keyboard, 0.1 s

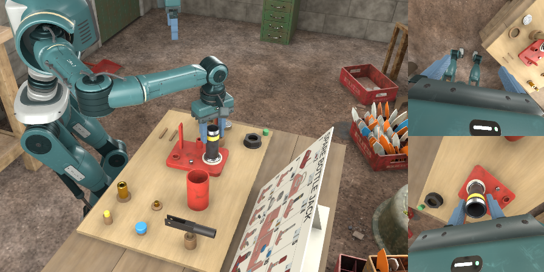R 25 711 926, 1 100 0, -86 1 -52, 47. L -104 541 1285, 0 100 0, 17 0 -99, 110. Base. Camera 828, 0 61 79, 100 0 0

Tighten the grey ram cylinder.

R> q3 x24
